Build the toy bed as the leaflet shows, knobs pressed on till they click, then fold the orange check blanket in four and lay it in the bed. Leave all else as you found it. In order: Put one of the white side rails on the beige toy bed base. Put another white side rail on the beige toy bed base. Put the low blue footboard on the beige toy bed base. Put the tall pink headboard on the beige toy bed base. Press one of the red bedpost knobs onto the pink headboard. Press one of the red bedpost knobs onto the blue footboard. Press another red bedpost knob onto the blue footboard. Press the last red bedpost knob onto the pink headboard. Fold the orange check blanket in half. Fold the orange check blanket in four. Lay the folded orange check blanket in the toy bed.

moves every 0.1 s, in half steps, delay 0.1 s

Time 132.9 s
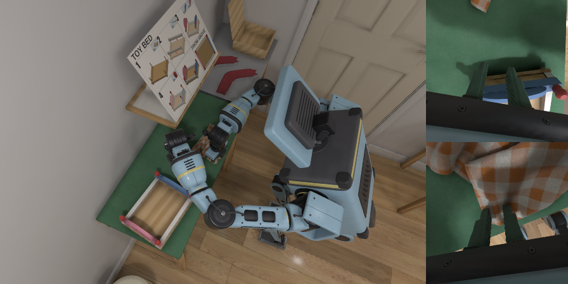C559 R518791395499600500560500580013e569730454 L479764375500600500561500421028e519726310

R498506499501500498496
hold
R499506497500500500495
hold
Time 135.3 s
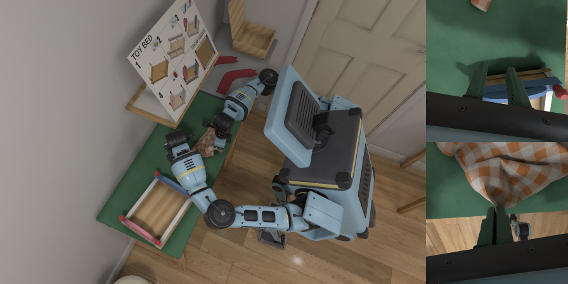C559 R524777406500600500520500598002e574723465 L479765375500600500561500421028e519726310

R516486535501466498500
R516486535501464498500
R516490535500464500500
R515490537500466500500e521494533
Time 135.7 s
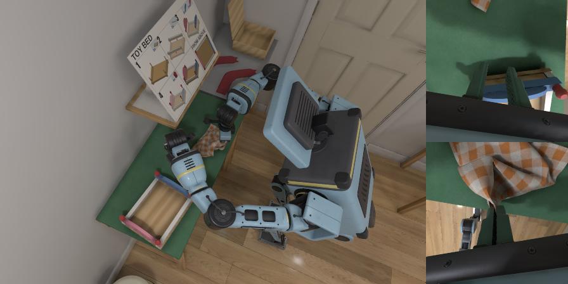C559 R527774413500600501493499600002e578723471 L479764375500600500561500421028e519725310

R515490537498466499500
R516488535498466499500
R516490535501466498500
R516488535503464499500
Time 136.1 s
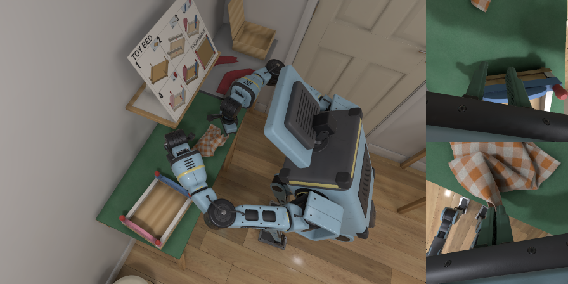C559 R531771422500600500465500594002e584722480 L479765375500600500561500421028e519724310

R516490535500464500500
R516490535500466500500
R514490534500468500500
R509494521500480500500
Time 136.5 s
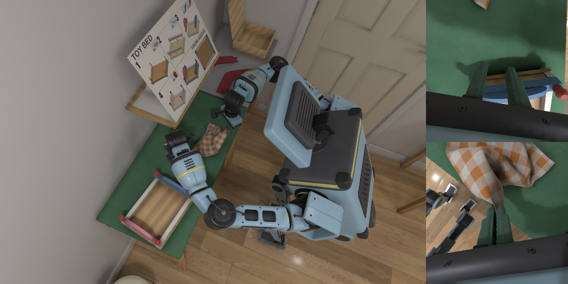C559 R534769430500600500442500581002e588723486 L479765375500600500561500421028e519724310

R504498506
R501500498501498498500
Re502490496
R500500500500500500500
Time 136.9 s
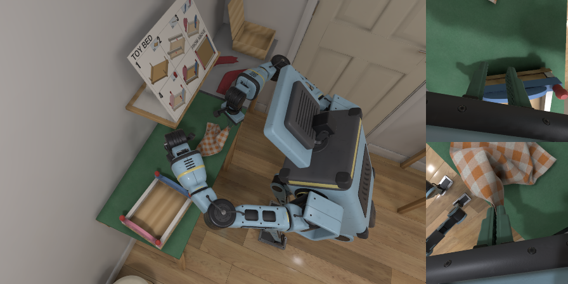C559 R535768431500600500436500577002e589722486 L479765375500600500561500421028e519724310

hold
hold
hold
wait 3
L515510511499502513500
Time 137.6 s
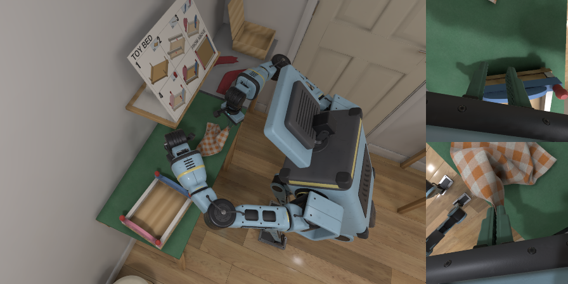C559 R535768431500600500437500577002e589722486 L479765375500600500561500421028e519724310

L531522520500504526500
L535526526500504530500
L531524530500502530500
L533526544498504525500
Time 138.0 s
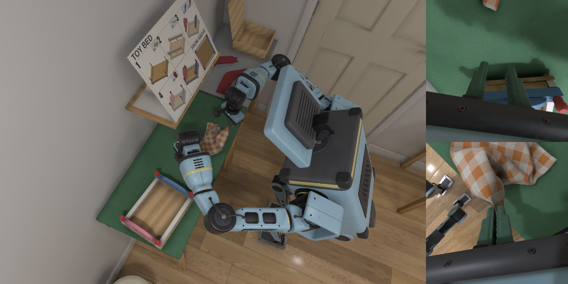C559 R535768431500600500437500577002e589722486 L484769379482598500558511419028e519725306

L536530559495506522500
L532534568492506518500
L526530567493504517500
L514518543496502509500
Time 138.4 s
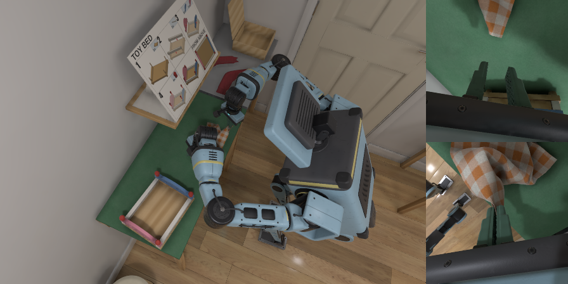C559 R535768431500600500437500577002e589722486 L491775390468595498553516417028e519726314

hold
hold
hold
hold
